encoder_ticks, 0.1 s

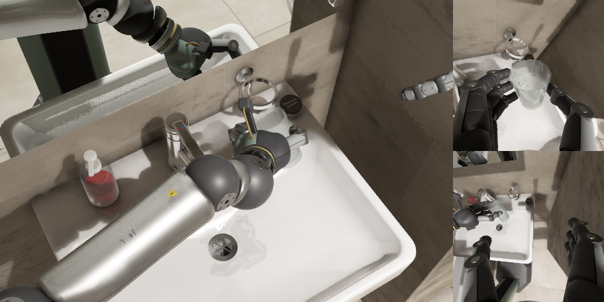R joints 21 110 8 130 -66 17 -135, 474 -374 357, 57 16 -81, 11 -99 -11, 126, tips 0 -75 145, 23 74 147, 0 74 147, -23 74 147. L joints 86 15 -92 98 -41 -30 -136, 606 -171 166, 53 -57 -63, -50 -81 31, 54, tips 0 39 145, 23 -37 147, 0 -32 147, -23 -24 147. Torso joints 758. Camera 155 187 1048, 45 -26 -85, -50 -86 0
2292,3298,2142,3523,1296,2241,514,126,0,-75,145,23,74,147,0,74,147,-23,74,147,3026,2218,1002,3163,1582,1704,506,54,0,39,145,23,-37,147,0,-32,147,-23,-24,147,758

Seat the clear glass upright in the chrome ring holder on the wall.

2292,3298,2142,3523,1296,2241,514,126,0,-75,145,23,74,147,0,74,147,-23,74,147,3047,2184,953,3134,1669,1628,395,39,0,19,141,23,-26,145,0,-21,145,-23,-13,144,758
